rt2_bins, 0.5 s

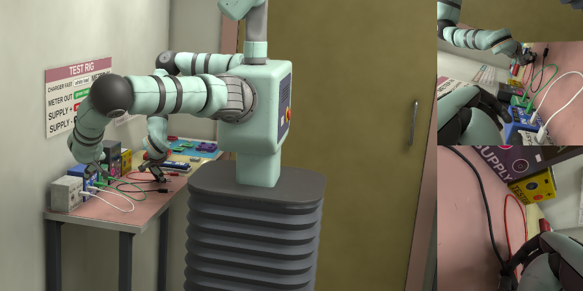R 347 -211 10, -31 -28 -91, 68 -74 0, 3, tips 14 27 91, 15 48 91, 5 37 53. L 431 154 132, 42 -30 -86, 8 95 -30, 8, tips 15 -25 91, 15 -54 92, 6 -36 62. Base. Camera -278 1605 651, 22 -94 -25, -97 -24 6

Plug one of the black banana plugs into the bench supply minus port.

0 114 119 149 128 128 175 253 128 131 126 128 126 127 128 128 128 128 129 128 128 128 128 230 128 128 128 128 128 128 128 128 128 128 128 128
